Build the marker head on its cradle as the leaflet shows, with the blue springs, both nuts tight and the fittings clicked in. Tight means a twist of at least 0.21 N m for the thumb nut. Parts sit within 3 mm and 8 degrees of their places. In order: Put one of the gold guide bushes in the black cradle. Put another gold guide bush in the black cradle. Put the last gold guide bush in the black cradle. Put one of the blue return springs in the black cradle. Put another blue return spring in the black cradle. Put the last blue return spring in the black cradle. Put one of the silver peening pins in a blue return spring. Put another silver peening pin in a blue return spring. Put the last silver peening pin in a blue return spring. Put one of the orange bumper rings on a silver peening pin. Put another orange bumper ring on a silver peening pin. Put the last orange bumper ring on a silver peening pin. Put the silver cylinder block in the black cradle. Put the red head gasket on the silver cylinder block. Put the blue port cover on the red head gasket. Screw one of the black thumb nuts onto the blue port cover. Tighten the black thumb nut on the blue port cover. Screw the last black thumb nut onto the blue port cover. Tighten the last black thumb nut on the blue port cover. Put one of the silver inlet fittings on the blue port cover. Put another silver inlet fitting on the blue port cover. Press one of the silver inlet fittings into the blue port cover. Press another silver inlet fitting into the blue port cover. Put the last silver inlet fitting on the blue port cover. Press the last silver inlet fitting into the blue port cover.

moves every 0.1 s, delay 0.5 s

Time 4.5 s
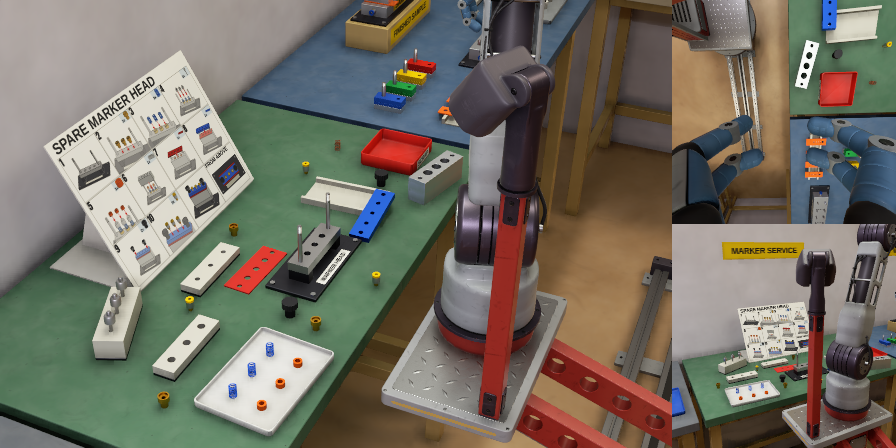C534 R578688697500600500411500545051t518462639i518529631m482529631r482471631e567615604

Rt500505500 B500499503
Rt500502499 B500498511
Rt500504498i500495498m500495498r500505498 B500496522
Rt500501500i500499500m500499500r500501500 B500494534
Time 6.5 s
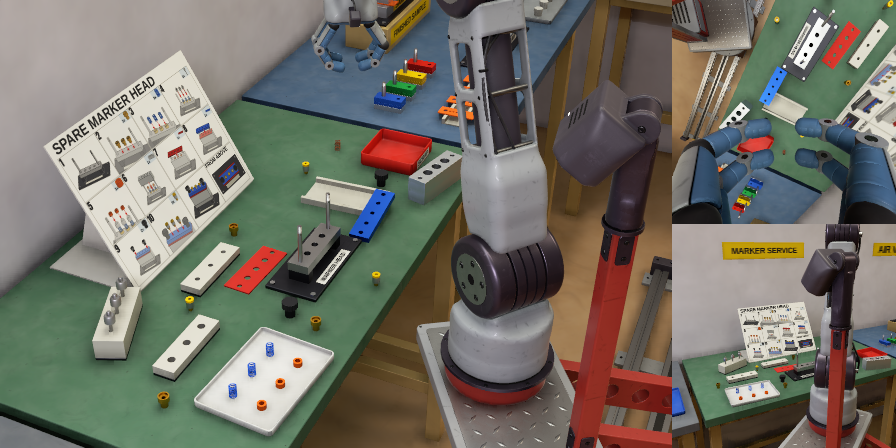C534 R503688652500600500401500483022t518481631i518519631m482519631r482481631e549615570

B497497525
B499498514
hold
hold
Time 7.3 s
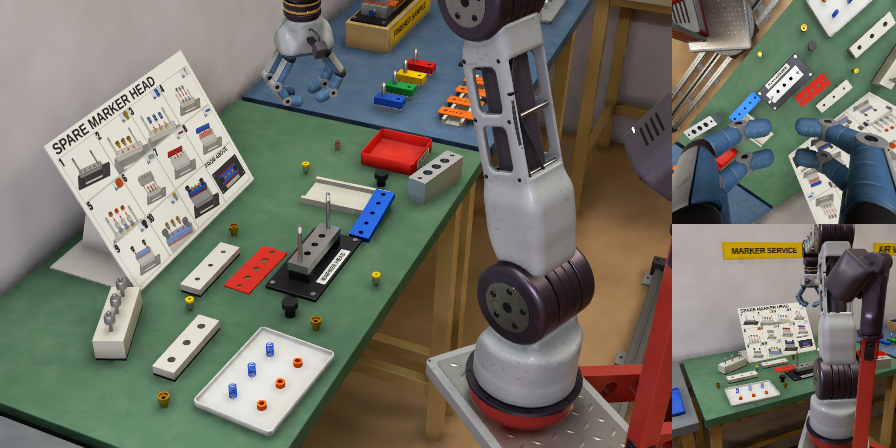C534 R488688626500600500407500463022t518481631i518519631m482519631r482481631e551615556

R487524507500506500500
R480537511500508500500
R478543513500510500500
R475548515500511500500
R475548515501511500500
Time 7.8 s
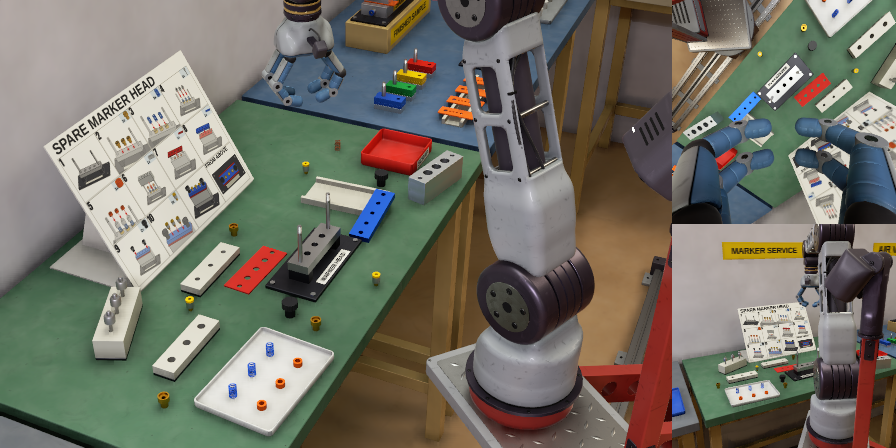C534 R488688626500600500407500463022t518481631i518519631m482519631r482481631e550615556

R475548515501511500500
R475548514500511500500
R475548515500511501500
R475548515501511501500
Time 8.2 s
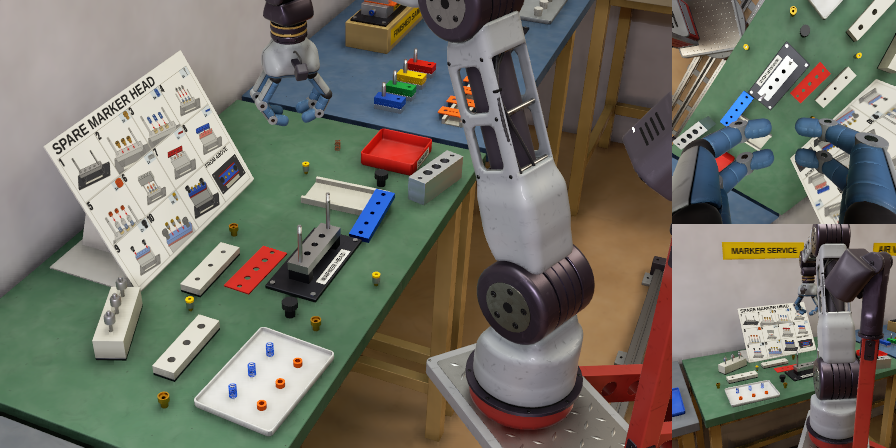C534 R480704631500600500403500475022t518481631i518519631m482519631r482481631e541620565

R475547515501511501500
R474547514500511500500
R475548514500511500500
R477546513501510500500
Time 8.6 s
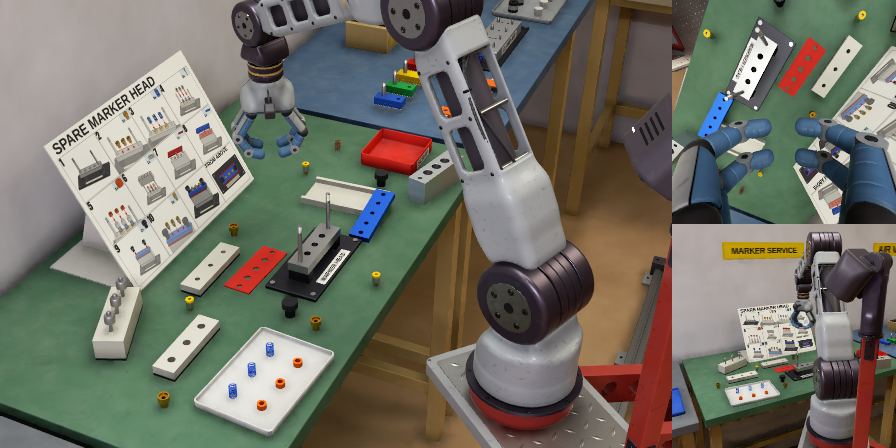C534 R469724637501600499400501491022t518481631i518519631m482519631r482481631e529629575

R485537510501507501500
R491526506500504501500
R496515503500502501500
R498509501
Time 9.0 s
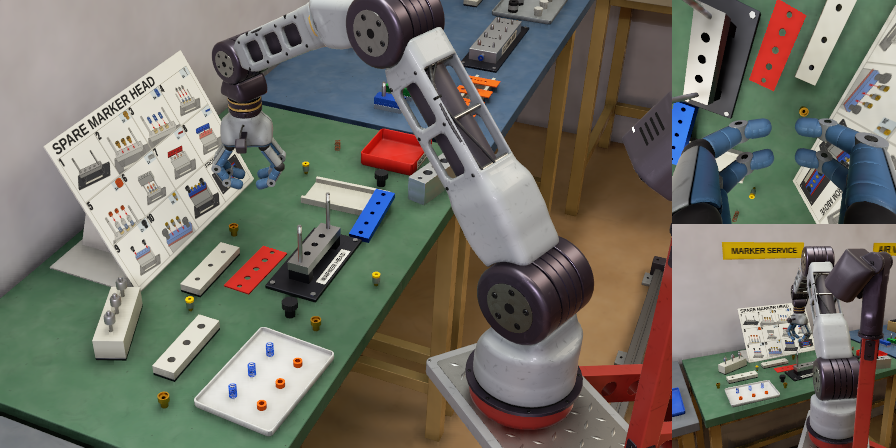C534 R459744644501600499400501507022t518481631i518519631m482519631r482481631e517642585

hold
hold
hold
hold
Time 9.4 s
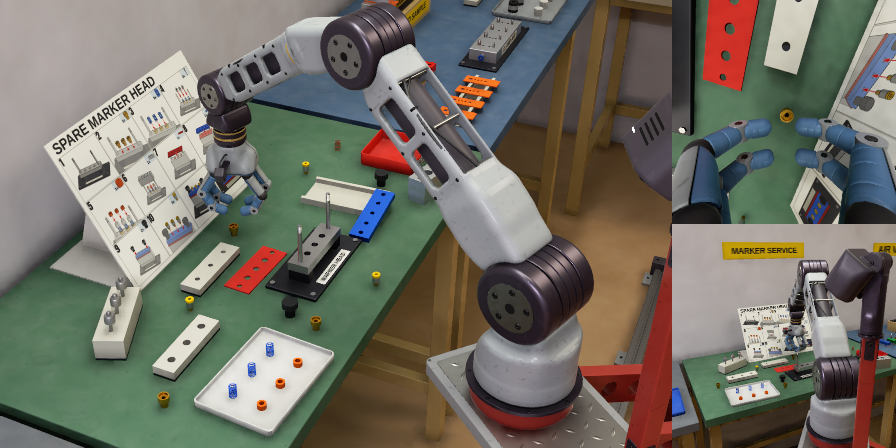C534 R453758647500600499401500516022t518481631i518519631m482519631r482481631e512650590

R500508500
R500515500501500500500
R500518500
R500513500
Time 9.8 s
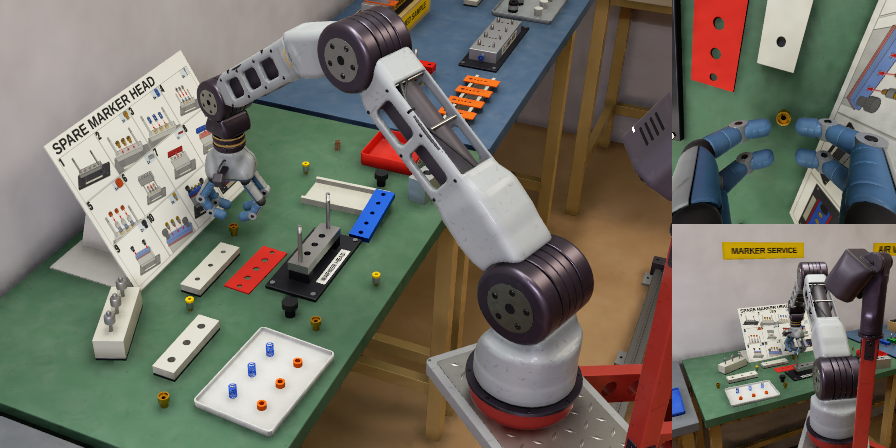C534 R453759647500600500401500516022t518481631i518519631m482519631r482481631e512650590

R500509501
hold
hold
hold
Rt500504500i500497500m500497500r500503500
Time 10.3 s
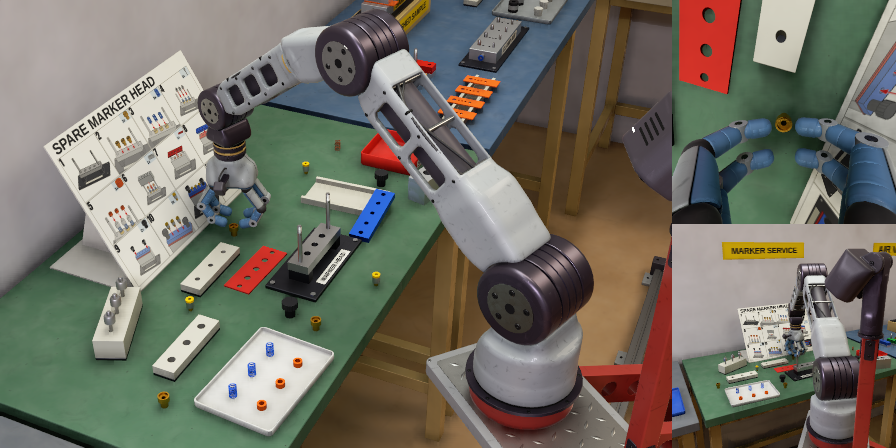C534 R453765647500600500401500516022t518481631i518519631m482519631r482481631e510652591

Rt500505500i500495500m500495500r500505500
Rt500505500i500495500m500495500r500505500
Rt500503500i500495500m500495500r500505500
Rt500499499i500498499m500499499r500501499
Rt500501498i500495497m500497498r500503498
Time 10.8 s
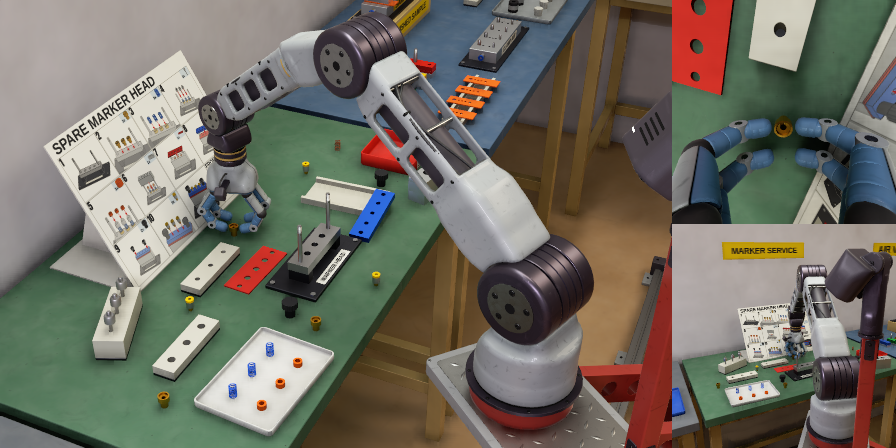C534 R453766648500600500401500516022t518481631i518519631m482519631r482481631e510653592

Rt500503497i500493495m500495496r500505496
Ri500494496m500495497r500505497
R502496498t500505498i500493497m500495498r500505498
R505489495501500500500m500497500r500503500
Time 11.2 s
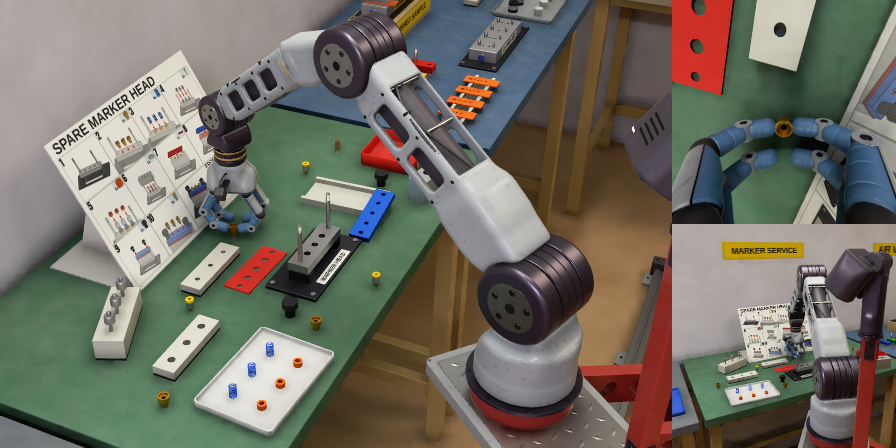C534 R453766648500600500401500516014t518485631i518515631m482513631r482487631e510653592

R513483487503498499500t500506498i500493498
R524482477506495499500
R533482470508494499500
R537481466509494499500
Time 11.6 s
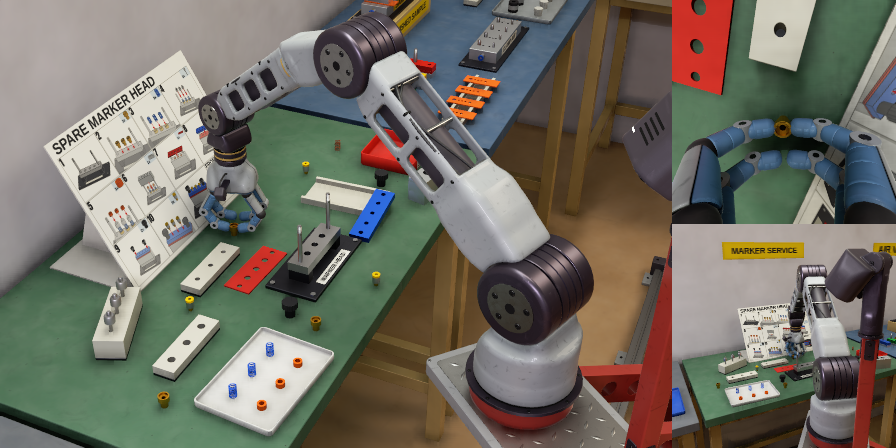C534 R453766648500600500401500516013t518485630i518514629m482509627r482491627e510652591

R538481465509494499500
R538481464509493499500
R538482464509493499500
R538484465509493499500
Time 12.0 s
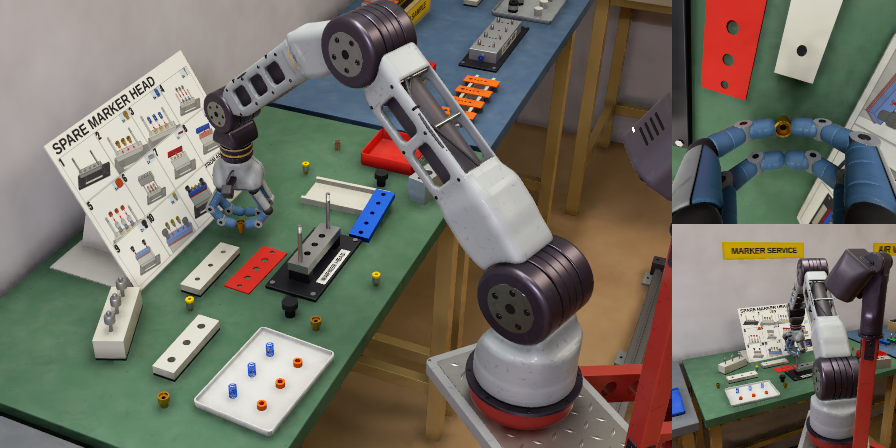C534 R460760641501600506401500512013t518485630i518514630m482507628r482493628e517640582

R532492471507494499500
R519503482504497499500
R509509492502499500500
R504508497
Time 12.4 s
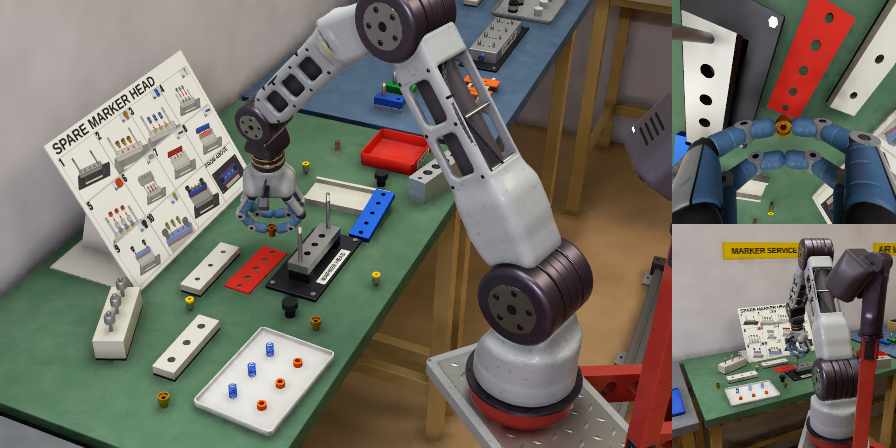C534 R475752626500598520400500503013t518486630i518514631m482507628r482493628e530625567

R502504498
hold
R500500500
hold
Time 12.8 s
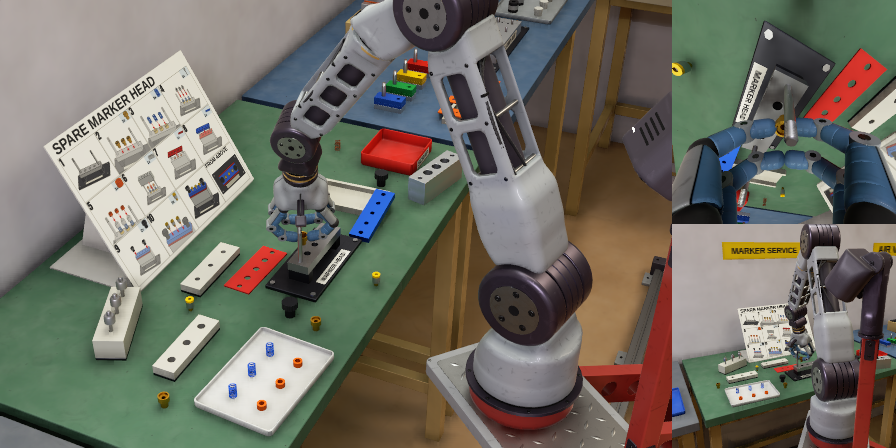C534 R486750617499596528400500496013t518486630i518514631m482507628r482493628e536620560

hold
R501502500
R502504501
R501504501
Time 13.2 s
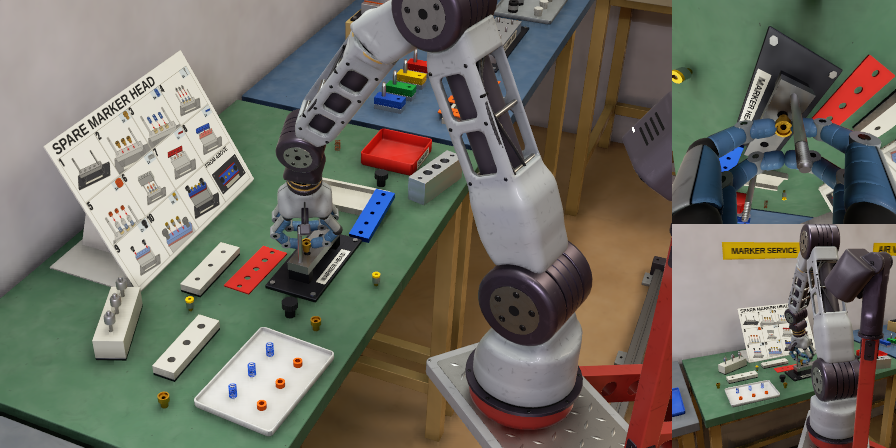C534 R487752616499596529400500496013t518486630i518514631m482507628r482493628e536620560

R500503500
R500502499
R500502499
R500501499
